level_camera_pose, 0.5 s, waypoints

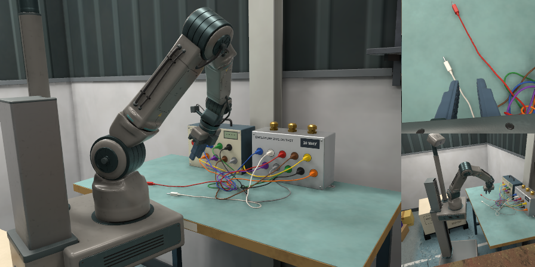R -28 299 1209, -38 86 33, 66 -1 75, 24. Base. Camera 450, -1 18 98, 100 4 0
R493575552462586533566499575024 B500500500

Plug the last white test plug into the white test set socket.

R479597550454586521541500591024
